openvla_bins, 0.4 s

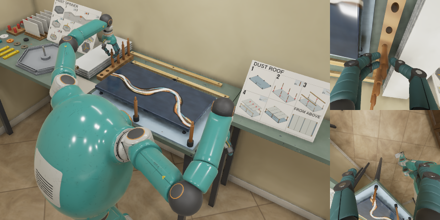R 171 173 1132, -3 76 65, -91 25 -34, 126, tips 0 -75 146, 12 74 147, -12 74 147. L -326 -340 1944, 1 68 73, -93 -25 25, 19, tips 0 19 145, 12 -18 146, -12 -18 146. Base. Camera 2000, 3 -76 -65

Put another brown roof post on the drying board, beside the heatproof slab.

128 128 128 128 128 128 255 128 128 128 128 128 128 128 128 128 128 128 128 128 128 128 14 128 124 129 128 132 129 128 132 129 128 128 128
